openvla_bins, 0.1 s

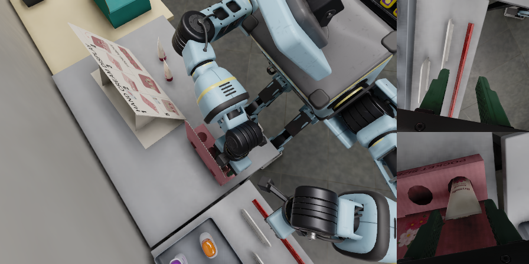R 83 105 820, -14 44 89, 57 77 -29, 56. L 204 205 633, 3 34 94, 83 -53 17, 36. Base. Camera 920, -3 -34 -94

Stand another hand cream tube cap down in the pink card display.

130 119 119 128 131 137 129 128 128 128 128 128 128 83 128 128 128
